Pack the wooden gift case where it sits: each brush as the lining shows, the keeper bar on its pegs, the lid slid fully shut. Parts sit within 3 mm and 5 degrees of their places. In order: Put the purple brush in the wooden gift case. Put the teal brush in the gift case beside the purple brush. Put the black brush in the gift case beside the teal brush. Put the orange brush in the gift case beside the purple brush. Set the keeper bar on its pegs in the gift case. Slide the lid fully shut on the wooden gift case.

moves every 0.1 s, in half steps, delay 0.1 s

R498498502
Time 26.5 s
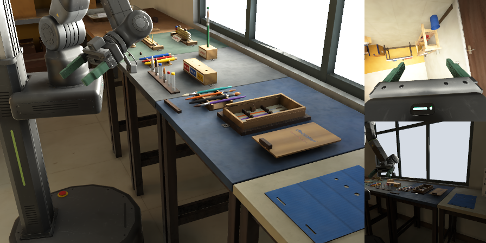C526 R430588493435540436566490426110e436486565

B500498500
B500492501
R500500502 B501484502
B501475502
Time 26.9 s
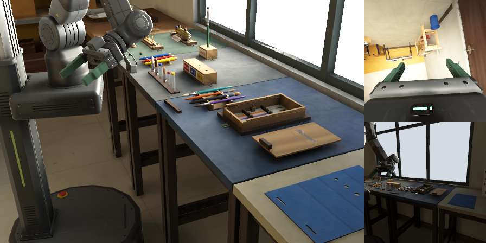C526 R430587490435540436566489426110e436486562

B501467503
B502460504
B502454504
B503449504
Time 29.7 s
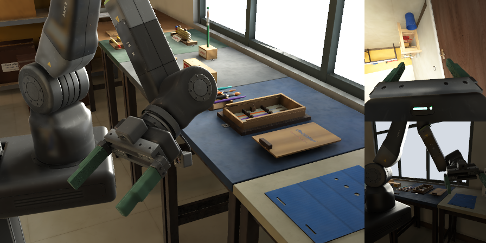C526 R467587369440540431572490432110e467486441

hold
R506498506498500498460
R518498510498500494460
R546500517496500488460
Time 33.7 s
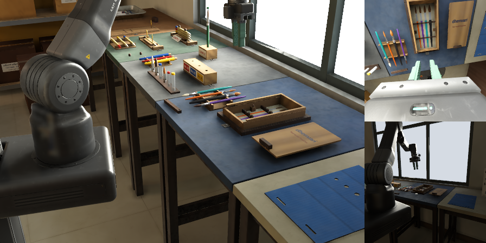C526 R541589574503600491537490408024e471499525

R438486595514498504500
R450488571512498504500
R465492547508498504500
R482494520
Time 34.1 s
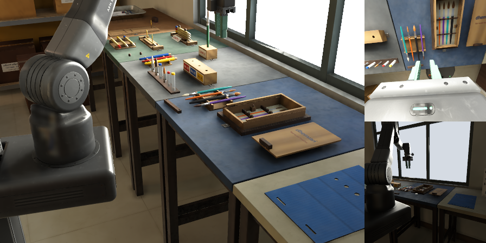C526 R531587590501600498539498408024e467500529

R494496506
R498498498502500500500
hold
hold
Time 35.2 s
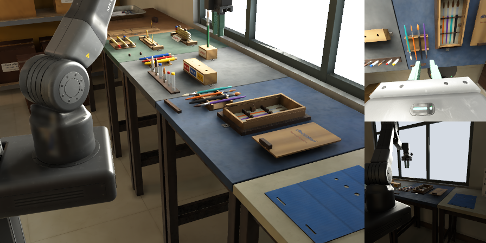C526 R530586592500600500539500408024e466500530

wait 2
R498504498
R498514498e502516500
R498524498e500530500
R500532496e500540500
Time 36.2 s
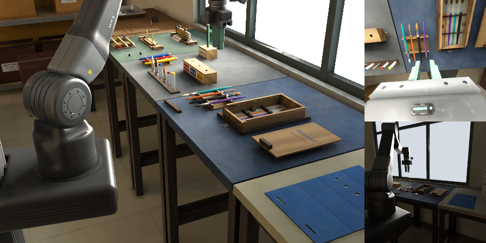C526 R530599592500600500539500408024e467510530

R498540496e500542500
R498540498e502542502
R498536498e502540502
R498534498e500540500
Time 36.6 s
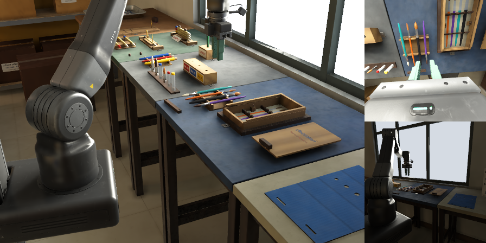C526 R530608592500600500539500408024e467519530

R498538498e500542500
R500540498e502544500
R500540498e502544500
R498540496e500542500
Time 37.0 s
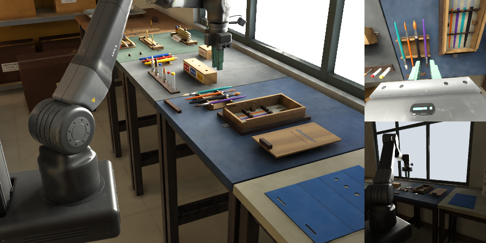C526 R530617592500600500539500408024e467529530

R498538496e500542500
R498540498e500544500
R500542498e502546502
R500540498e502544502
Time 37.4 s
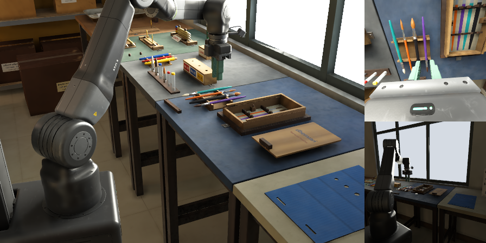C526 R530627591500600500539500408024e467538530

R498538498e500542500
R498538498e500542500
R498532498e500542500
R500522498e500534498
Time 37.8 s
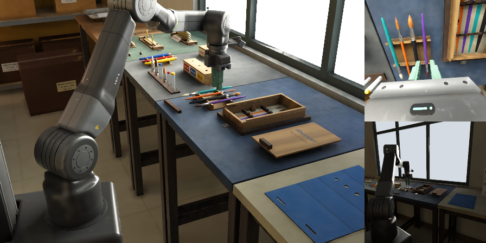C526 R530636591500600500539500408024e467547530

R498512498e500520500
hold
hold
hold
R500500498
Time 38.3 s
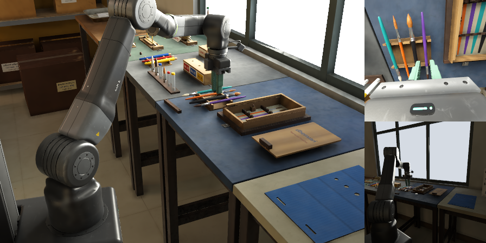C526 R530638591500600500539500408024e466552529

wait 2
R500500498
R500508496
R502518496
R502526496
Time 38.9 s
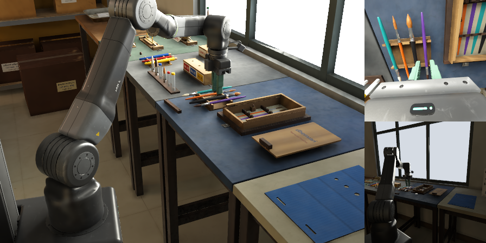C526 R530640591500600500539500408024e467552530

R502532496
R500534496
R498530498
R498522498
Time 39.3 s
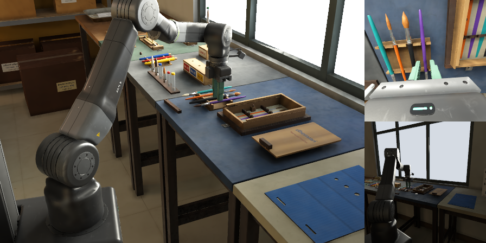C526 R531646591500600500539500408024e468554531

R498512498
R500504498
hold
hold
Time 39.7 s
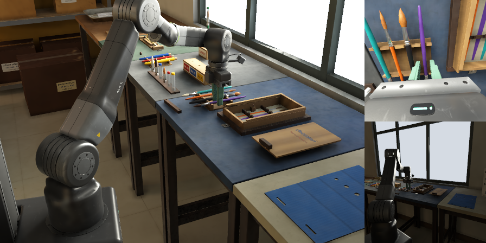C526 R531649591500600500539500408024e469555532

R498498498
hold
R498498498502500500476
hold
R500498498500500500500
hold
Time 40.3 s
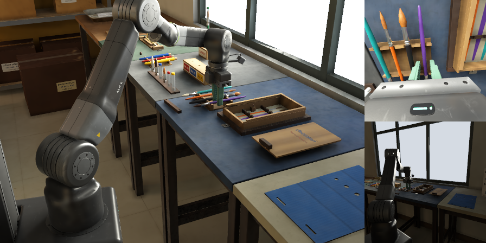C526 R531649591500600500539500408009e469555532

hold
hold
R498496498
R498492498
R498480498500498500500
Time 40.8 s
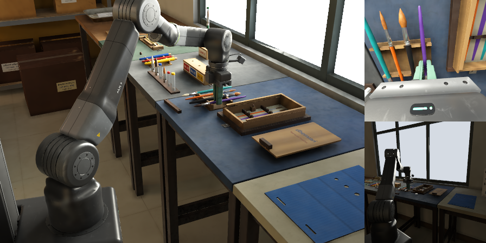C526 R531649591500600500539500408008e469555532

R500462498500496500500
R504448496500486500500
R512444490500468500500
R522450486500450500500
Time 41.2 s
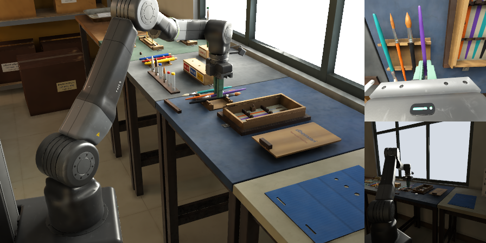C526 R531641591500600500547500412009e468553530

R528466483500434500500
R532482481500424500500
R534492481500420500500
R532498481500420500500
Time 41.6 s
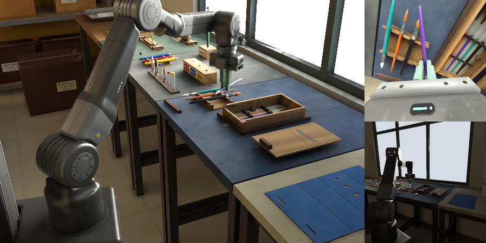C526 R539634587500600500588500452008e471553528

R532500481500422500500
R532500479502422500500
R532498479502420498500
R534498479500420498500
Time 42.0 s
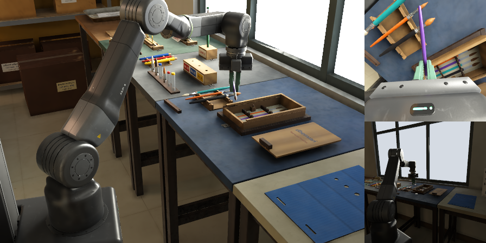C526 R546635583500600501599500510008e475555527

R532498481500420498500
R534498481500420500500
R532498481500420500500
R532498481500420500500
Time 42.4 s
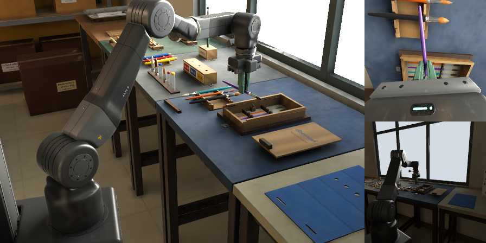C526 R554635579500600500576500565008e480557526

R532498479500420498500
R534498479502420498500
R532498481500420500500
R532498481500422500500
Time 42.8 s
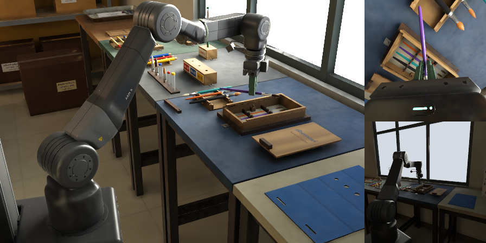C526 R560635575500600500532500595008e483559526

R532500481500422500500
R530506481502426500500
R524518485502438500500
R516524488500456498500
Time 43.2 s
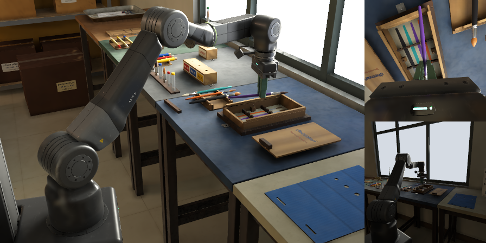C526 R567636572499600501477499597008e488563525

R510524492500476498500
R504518496500490500500
hold
R498500498
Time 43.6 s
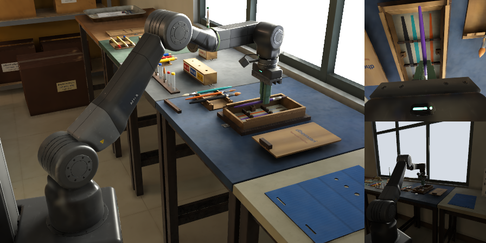C526 R569641571500600500461500592008e490565525

hold
hold
hold
R498500498
R498504498
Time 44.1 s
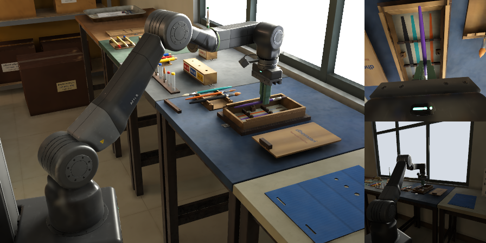C526 R569641571500600500461500592008e490565525

R500512500
R500520500
R498526498
R498530498
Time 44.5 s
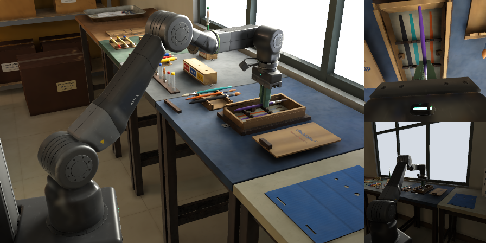C526 R569646571500600500461500592008e491566526

R500528498
R500522498
R498512498
R498506498
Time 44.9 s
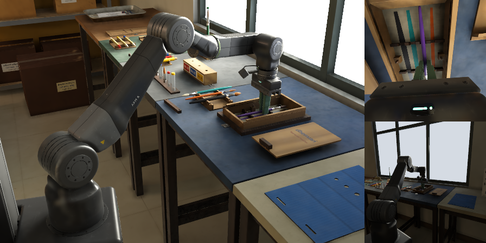C526 R569651571500600500461500592008e491568527

hold
hold
hold
R498498498500500500514
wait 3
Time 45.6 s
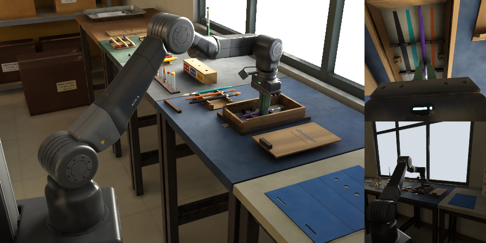C526 R569651571500600500461500592014e491568527

hold
hold
R500496498
R500490498
R498478498
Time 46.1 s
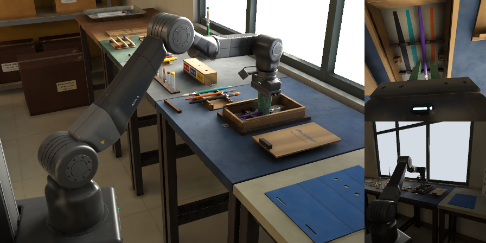C526 R569651571500600500461500592022e491568527

R498458498
R494444502
R484440510
R467450527
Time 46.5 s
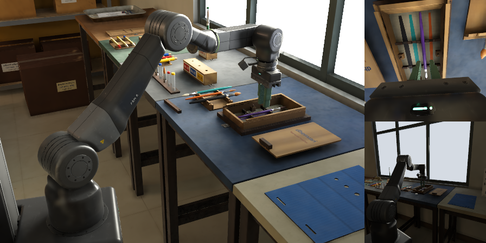C526 R568642572500600500461500592022e490566526

R447464545
R433482557
R427492564
R423496566
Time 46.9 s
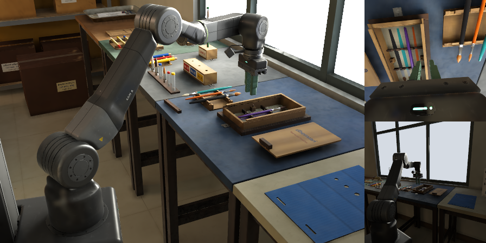C526 R554636584500600500461500592022e481561530

R421498568
R423498568
R423498566
R423498566
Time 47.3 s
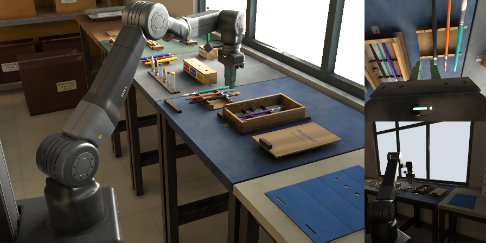C526 R538636600500600500461500592022e472560536

R423498566
R429500560
R441500551
R459506535
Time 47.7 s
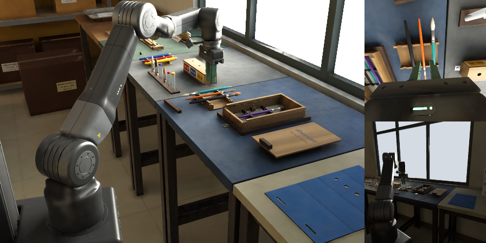C526 R524636612500600500461500592022e466561541

R478514516
R492512504
R496506500
hold
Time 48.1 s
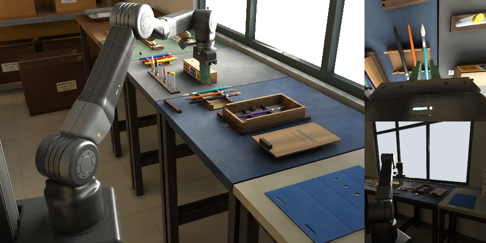C526 R520638616500600500461500592022e464563544

hold
hold
R500498498
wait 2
R500502498500500500503
R500508498
R500520498
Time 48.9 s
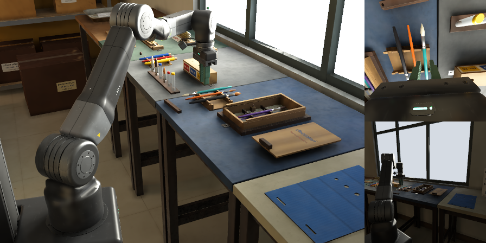C526 R520639616500600500461500592022e464563544

R500532498
R500538498
R500536498
R498524498
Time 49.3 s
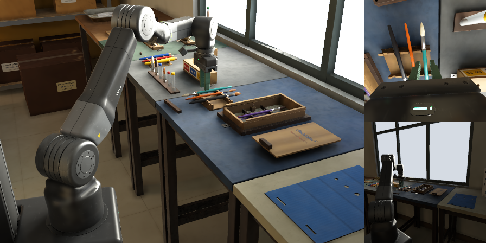C526 R520647616499600500461500592025e465565545

R498512498
hold
hold
hold
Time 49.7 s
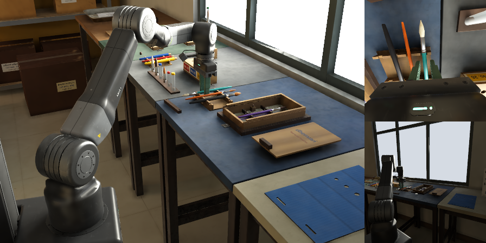C526 R520649616499600500461500592025e465565546

R500498498500500498475
hold
hold
hold
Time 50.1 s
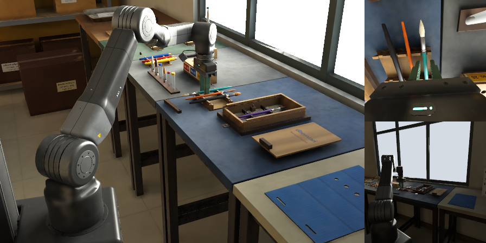C526 R520650616500600500461500592025e465565546

hold
hold
R498494498
R498490498
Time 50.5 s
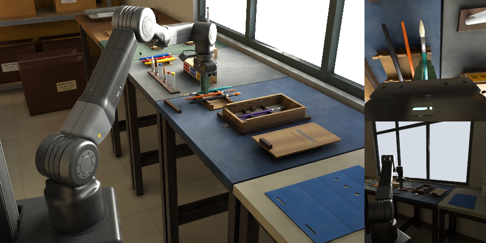C526 R520649616500600500461500592009e465565546

R500478498502502500500
R502460496500506500500
R508446488500516500500
R518442480500534500500
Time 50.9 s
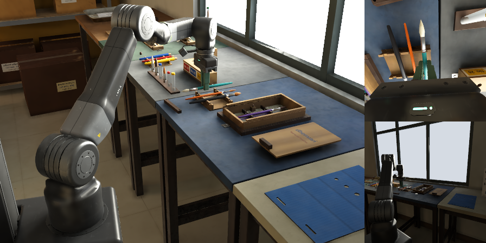C526 R521643616500600500464500593009e464564545

R529452467500552500500
R537470461500566500500
R543484455500576500500
R543494453500578500500
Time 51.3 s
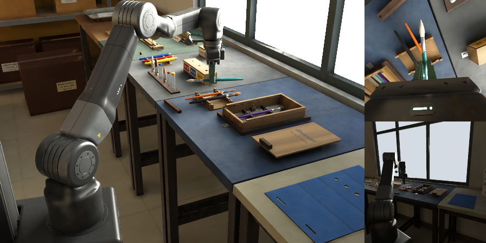C526 R528635609500600500506500600009e467561540

R543496453500578500500
R543498455500580500500
R543498455500580500500
R543498453500578500500
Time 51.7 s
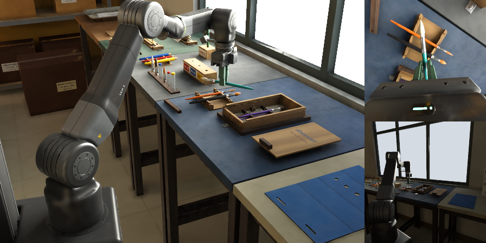C526 R538635599500600500562500578009e471559536

R543496453500578498500
R545498455500580498500
R543498455500580500500
R543498453500578500500
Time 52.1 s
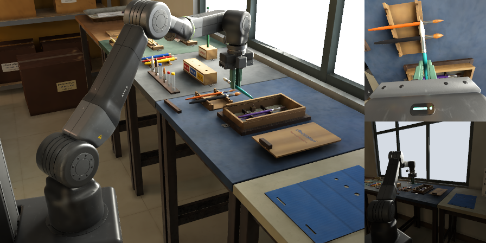C526 R549635588500600500598500522009e477559531

R545498453500578500500
R543498455500580500500
R543498455502580500500
R543498453502578498500
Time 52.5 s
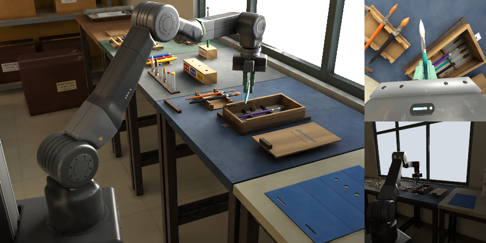C526 R559635578500600500593500463009e483560527

R543498453500578500500
R543500455500578500500
R539508459500572500500
R531518465500560500500
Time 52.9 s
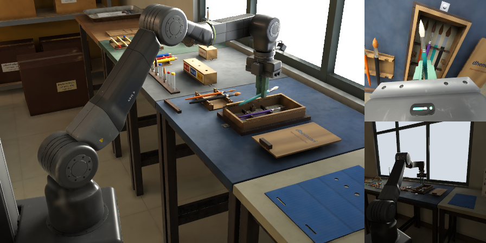C526 R567635570501600500563500422009e487561524

R521524476500542500500
R512524486500522500500
R504518494500510498500
hold
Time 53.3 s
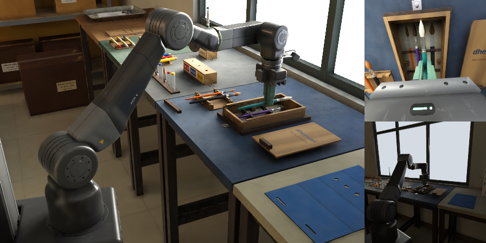C526 R572641565501600500539500408009e491564523

hold
hold
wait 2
R498500496
R498504496502500502500
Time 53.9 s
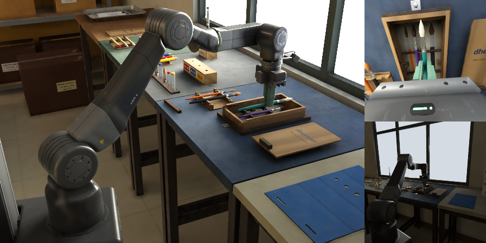C526 R571641565501600500539500408009e490564523

R498512498
R498520498
R498526500
R498528498
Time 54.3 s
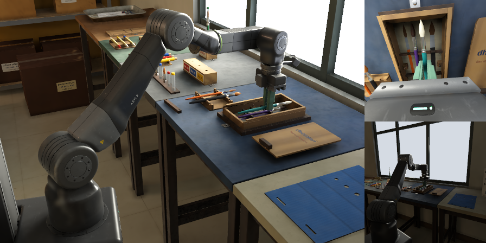C526 R571645565500600501539501408009e491564523

R500528498
R500522498
R498514498
R498506498
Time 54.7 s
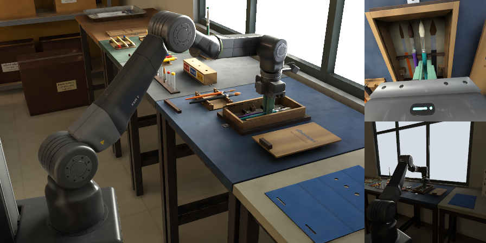C526 R571651565500600501539501408009e492566523

hold
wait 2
R498498498500500500510
R498498498500500500506
hold
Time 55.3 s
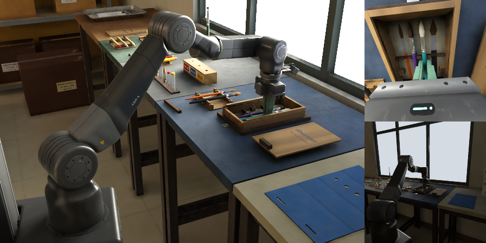C526 R571651565500600501539501408009e492566524

hold
hold
hold
R500494498
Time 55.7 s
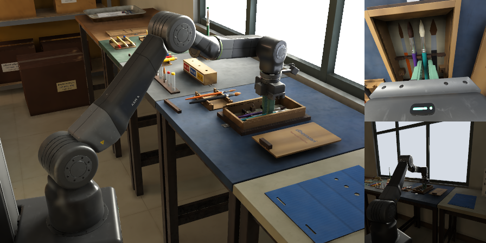C526 R571651565500600501539501408015e492566524

R500490498
R498478498
R498460498
R492444504500500496500
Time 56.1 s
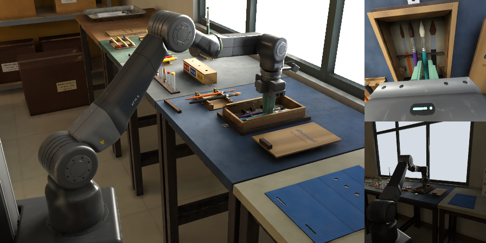C526 R571647565500600501539501408015e491565523

R482438510502500492500
R465446525506500486500
R445462539510500478500
R429480552513500472500
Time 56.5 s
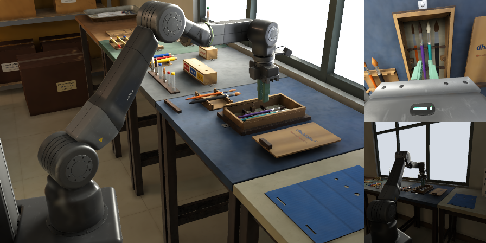C526 R566637570508600503539500408015e485558522

R421490558515500470500
R419496560513500468500
R419498562513500466500
R419498560515498468500
